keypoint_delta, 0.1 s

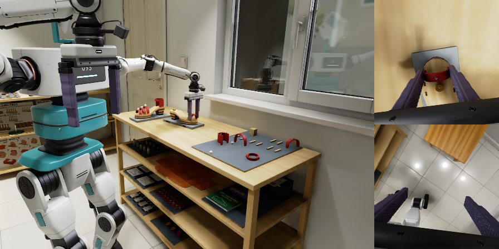R -222 153 604, 0 100 0, -43 0 -90, 128. L 46 406 1583, 0 100 0, -70 0 -71, 57. Base. Camera 472, 0 28 96, 100 -1 0

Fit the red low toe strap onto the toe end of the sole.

R500500500 L500507500507500507493500493 B500500500
